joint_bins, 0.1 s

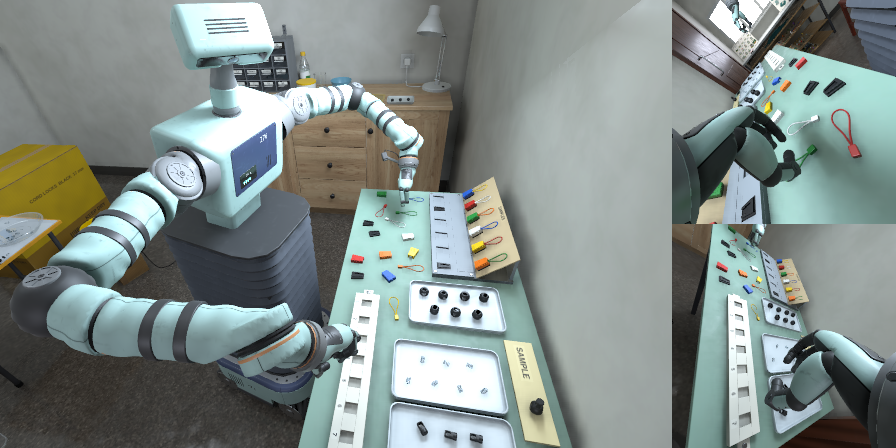R joints 53 90 -44 95 139 -69 -30, 502 -360 162, 1 0 -100, 50 87 1, 15, tips 14 20 91, 14 59 91, 5 36 62. L joints 32 81 -39 109 126 -53 -42, 430 285 41, 3 -8 -100, -31 95 -8, 9, tips 14 -24 91, 15 -55 92, 5 -36 63. Torso joints 205. Base. Camera 659 -618 688, -37 69 -62, 90 42 -6

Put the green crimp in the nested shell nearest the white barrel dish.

129 129 128 129 129 127 129 48 128 128 128 128 128 128 128 128 128 129 130 122 131 126 135 125 28 128 128 128 128 128 128 128 128 128 127 128 128 128
